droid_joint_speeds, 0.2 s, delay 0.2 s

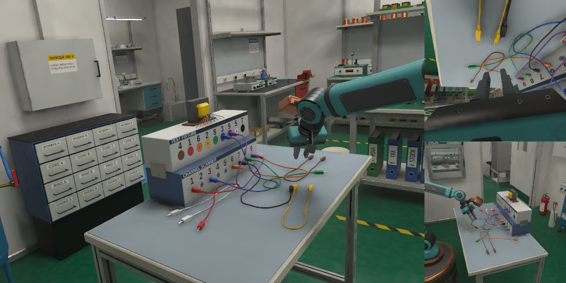R joints 12 -22 128 -23 45 42, 511 -159 121, 44 -38 -82, 67 75 1, 24. Camera -41 804 481, 68 -68 -26, -72 -69 -9

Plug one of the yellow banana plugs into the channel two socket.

[-0.04, 0.07, 0.10, -0.01, 0.17, 0.57, 0.79]
